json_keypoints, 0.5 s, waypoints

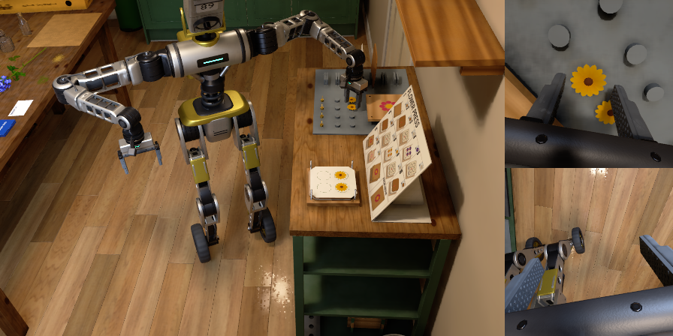R 299 -340 124, 0 0 -100, 0 -100 0, 110. L 149 559 44, 0 0 -100, -94 -34 0, 52. Base. Camera 1692 -298 1253, -72 18 -67, 31 95 -8
{"right": {"points": [299.5, -339.9, 244.1, 299.5, -274.8, 124.1, 299.4, -404.8, 124.0]}, "left": {"points": [149.6, 558.3, 163.5, 115.1, 546.4, 43.6, 183.1, 571.1, 43.5]}, "base": [0.0, 0.0, 0.000]}

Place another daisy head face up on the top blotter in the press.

{"right": {"points": [299.4, -340.7, 244.2, 299.2, -275.6, 124.2, 299.2, -405.6, 124.1]}, "left": {"points": [150.0, 558.0, 152.7, 115.7, 546.2, 32.8, 183.7, 570.8, 32.7]}}
